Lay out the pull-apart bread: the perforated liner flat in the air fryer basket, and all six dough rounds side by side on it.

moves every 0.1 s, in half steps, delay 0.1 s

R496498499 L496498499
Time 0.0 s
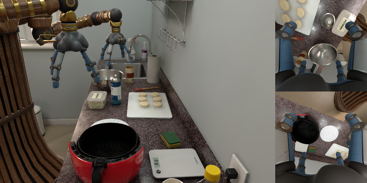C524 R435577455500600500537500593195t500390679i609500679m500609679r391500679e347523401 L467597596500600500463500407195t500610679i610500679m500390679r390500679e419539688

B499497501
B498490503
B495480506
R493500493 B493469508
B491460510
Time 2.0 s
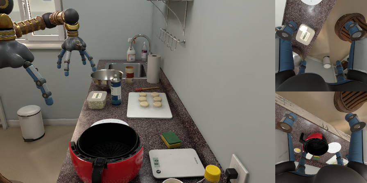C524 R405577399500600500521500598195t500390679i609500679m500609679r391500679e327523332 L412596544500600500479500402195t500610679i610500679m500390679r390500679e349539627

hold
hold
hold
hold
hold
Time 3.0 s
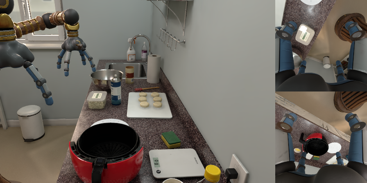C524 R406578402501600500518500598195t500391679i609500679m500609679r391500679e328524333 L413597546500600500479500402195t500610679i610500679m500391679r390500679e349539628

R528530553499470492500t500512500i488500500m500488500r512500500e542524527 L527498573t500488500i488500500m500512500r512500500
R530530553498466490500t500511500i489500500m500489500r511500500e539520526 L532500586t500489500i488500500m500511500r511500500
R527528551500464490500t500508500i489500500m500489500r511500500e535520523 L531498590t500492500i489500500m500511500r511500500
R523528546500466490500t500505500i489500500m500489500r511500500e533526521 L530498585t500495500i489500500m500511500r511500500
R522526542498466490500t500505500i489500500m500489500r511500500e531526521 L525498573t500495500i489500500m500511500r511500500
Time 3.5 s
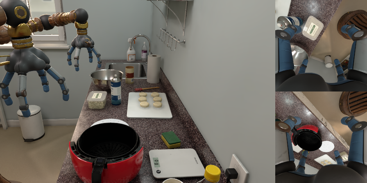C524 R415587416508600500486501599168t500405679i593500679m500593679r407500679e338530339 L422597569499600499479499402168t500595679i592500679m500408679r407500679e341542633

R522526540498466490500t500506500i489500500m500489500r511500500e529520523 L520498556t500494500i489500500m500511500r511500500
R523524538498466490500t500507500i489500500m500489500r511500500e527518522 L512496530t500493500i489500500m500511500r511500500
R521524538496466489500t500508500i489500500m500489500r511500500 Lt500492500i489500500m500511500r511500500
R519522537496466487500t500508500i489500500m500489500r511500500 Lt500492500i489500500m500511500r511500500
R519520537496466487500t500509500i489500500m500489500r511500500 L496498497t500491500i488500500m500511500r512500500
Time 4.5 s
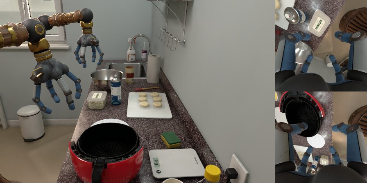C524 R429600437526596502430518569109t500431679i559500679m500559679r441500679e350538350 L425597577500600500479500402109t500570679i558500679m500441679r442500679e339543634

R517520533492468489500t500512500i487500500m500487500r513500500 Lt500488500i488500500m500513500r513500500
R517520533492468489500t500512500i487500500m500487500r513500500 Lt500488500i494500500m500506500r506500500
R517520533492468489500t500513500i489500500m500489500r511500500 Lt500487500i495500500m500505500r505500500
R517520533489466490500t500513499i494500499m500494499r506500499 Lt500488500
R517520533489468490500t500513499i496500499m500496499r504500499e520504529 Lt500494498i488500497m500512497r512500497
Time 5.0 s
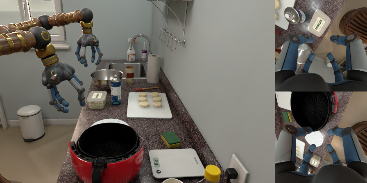C524 R435606447534594502414530541072t500450679i542500679m500542679r458500679e355541356 L425597577500600500479500402077t500550679i547500679m500453679r453500679e339543634

R517520535488468488500t500503499i494500498m500494498r506500498 Lt500498500i499500500m500501500r501500500
R517520533488468488500t500509497i482500494m500482494r518500494 Lt500498500r499500500
R517520533488468488500t500503500i500500501m500500501r500500501
R519520533488468488500
R517522535488468488500t500498502i508500503m500508503r492500503 Lm500499500
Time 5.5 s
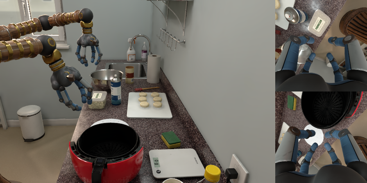C524 R441612457543590503410542509057t500459678i536500678m500536678r464500678e360543363 L425597577500600500479500402071t500546679i545500679m500455679r455500679e339543634

R517522533486470488500t500501501i504500501m500504501r496500501
R519524533485470490500e517502533
R519524533485470490500
R519526535484470487500
R519528535484470487500
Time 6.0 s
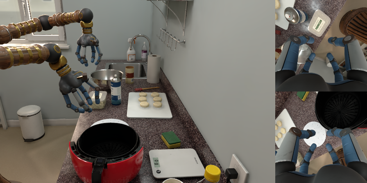C524 R447619466551586503416550477059t500460679i539500679m500539679r461500679e364544372 L425597577500600500479500402072t500546679i545500679m500454679r455500679e339542634

R519528535483470489500
R519530535481470489500
R521534538482472487500
R520536539482472487500
R522540542481472489500
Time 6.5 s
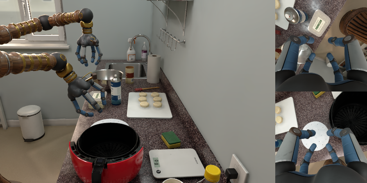C524 R454628477558581504433551446059t500460679i539500679m500539679r460500679e369547383 L425597577500600500479500402072t500546679i545500679m500454679r455500679e339542634

R522542542481472489500
R526548544481474489500e517520561
R527552547483476489500
R524546544491486493500
R517538535
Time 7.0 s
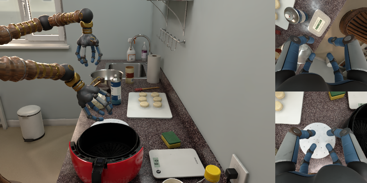C524 R462642490564577504450545426059t500460679i540500679m500540679r460500679e373553398 L425597577500600500479500402072t500546679i545500679m500454679r454500679e339543634

R509522518
hold
hold
hold
R496498499500500500500
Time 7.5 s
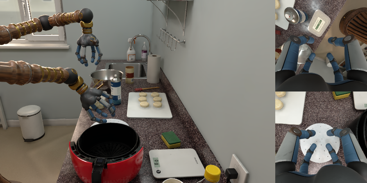C524 R464645492564577504451546426059t500460679i540500679m500540679r460500679e374556400 L425597577500600500479500402072t500546679i545500679m500454679r454500679e339542634

hold
L496498497
L494496497
hold
hold
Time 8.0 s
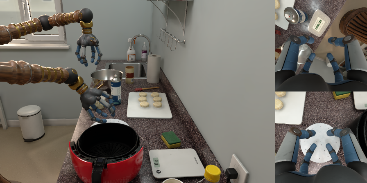C524 R463645492564577504450545426059t500460679i540500679m500540679r460500679e374556401 L425597577500600500479500402072t500546679i545500679m500454679r454500679e339542634

hold
R500516502
R503536505
R503548505
R505546505
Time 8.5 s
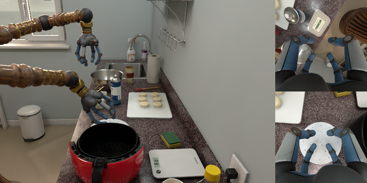C524 R465652493564577504450545426059t500460679i540500679m500540679r460500679e374560403 L425597577500600500479500402072t500546679i545500679m500454679r454500679e339542634

R503542507
R501534504500498498500
R500526500
R500518500
R498508500
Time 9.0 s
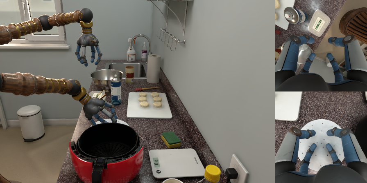C524 R466661495564577505451546426059t500460679i540500679m500539679r461500679e374567406 L425596577500600500479500402072t500546679i545500679m500454679r454500679e339542634

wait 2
Rm499501500
Rr498501500
R494500499m499502500
R482500497e501498504
R468500497m498502501
R456500495m498503501
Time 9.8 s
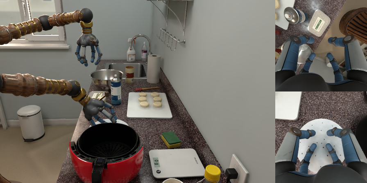C524 R464661495564576505451546426059t500460679i540500679m501539678r461499678e374566405 L425597577500600500479500402072t500546679i545500679m500454679r454500679e339543634

R444500494r497502501
R434500492m498503501
R428500493
R428502493
R430502493m498503501r498501501
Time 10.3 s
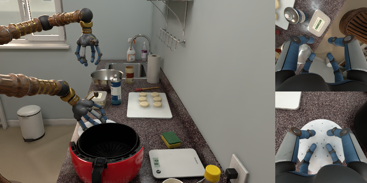C524 R448661493565576505452546426059t500460679i540500679m500539678r460500678e373565398 L425596577500600500479500402072t500546679i545500679m500454679r454500679e339543634

R436502494
R444502494r497501502e499496494
R456502495
R466498495m498504502
R476482496500500498500r497502501
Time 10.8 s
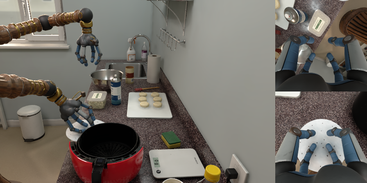C524 R434661493565576505452546426059t500460679i540500679m500539678r461499679e373564395 L425597577500600500479500402072t500546679i545500679m500454679r454500679e339542634

R480464497499500492500
R466452497500502486500m501499500r501500500
R446454494500502484500m501498499r502499499
R430472493501500480500
R418490494501500478500m501498499
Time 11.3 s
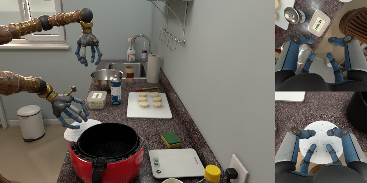C524 R424651492572569505456551426061t500460679i540500679m499541680r459501680e372561392 L425597577500600500479500402072t500546679i545500679m500454679r454500679e339542634

R414500493501500478500 L498498498
R414502493501500478500
R412504493502500476500
R416508493502502476500
R426526495501502480500
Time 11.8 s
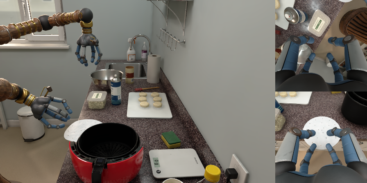C524 R402651490585552507469561427060t500460679i540500679m500540679r460500679e373570398 L425597577500600500479500402072t500546679i545500679m500454679r454500679e339542634

R444548496498502484500
R472566496498500486500
R496572497500500488500
R506560499501500492500
R504544499501500496500
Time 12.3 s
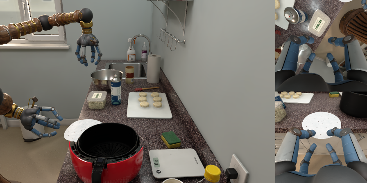C524 R394665490591540507477565427060t500460679i540500679m500540679r460500679e372584407 L425597577500600500479500402072t500546679i545500679m500454679r454500679e339542634

R500522498
hold
R496498499500500500500
hold
R502500498
